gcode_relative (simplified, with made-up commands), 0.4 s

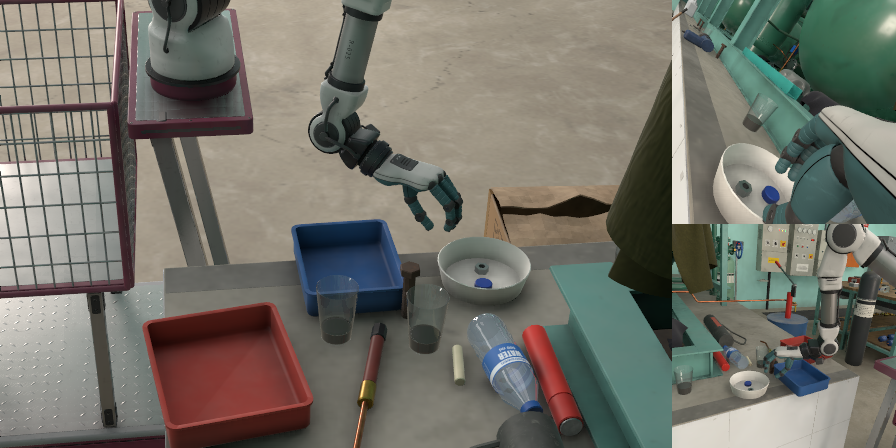R 668 -473 92, 38 -25 -89, 74 -51 45, 33, tips 15 23 124, 21 71 125, 4 71 125, -12 72 122. Camera 257 -2023 1102, 13 83 -54, 99 -14 2

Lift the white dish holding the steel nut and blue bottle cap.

G91 G1 X-0.7 Y1.5 Z-9.4 A-0.4 B0.1 C0.2 S33.4
